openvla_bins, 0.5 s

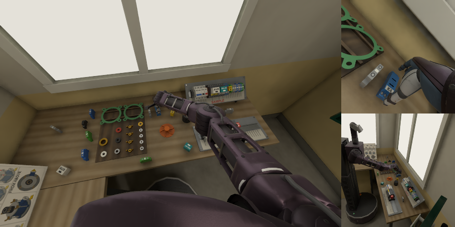R -86 -42 774, 0 56 83, -31 -79 53, 52, tips 13 -5 105, 13 83 105, 6 36 62, -9 34 56, -18 33 50. Base. Camera 665, 0 -56 -83

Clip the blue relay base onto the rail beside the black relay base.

129 135 138 128 128 128 167 128 128 128 128 128 128 128 128 128 128 128 128 128 128 128 128 128 128
